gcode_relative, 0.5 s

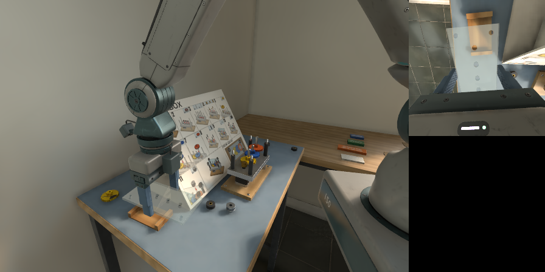R 527 9 948, 0 0 -100, -22 -98 0, 81. Base. Camera 345 320 1231, 24 -90 -37, -97 -25 -1

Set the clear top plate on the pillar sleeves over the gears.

G91 G1 X-81.8 Y-32.7 Z69.9 A-0.1 B0.0 C-17.9 S71.1
